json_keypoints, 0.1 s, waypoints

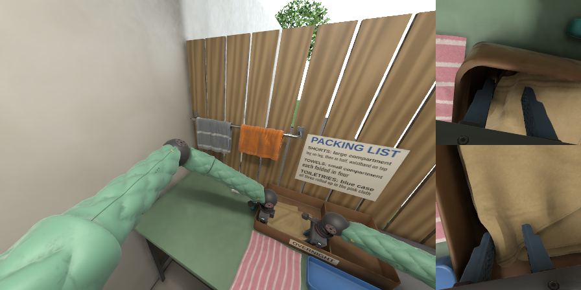R 697 -309 50, 20 25 -95, 96 -26 14, 35. L 752 -102 50, 14 -4 -99, 96 -26 14, 35. Base. Camera 155 17 824, 86 22 -46, 25 -97 -1
{"right": {"points": [672.3, -338.8, 163.9, 670.7, -302.2, 46.4, 723.0, -316.2, 54.0]}, "left": {"points": [734.8, -97.7, 168.5, 777.8, -109.1, 53.7, 725.2, -95.0, 45.8]}, "base": [0.0, 0.0, 0.000]}

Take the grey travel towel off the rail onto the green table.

{"right": {"points": [671.6, -339.5, 166.4, 669.4, -302.3, 49.1, 721.8, -315.9, 56.6]}, "left": {"points": [734.5, -98.2, 171.4, 776.8, -109.5, 56.3, 724.3, -95.3, 48.8]}, "base": [-0.1, -0.3, 0.000]}
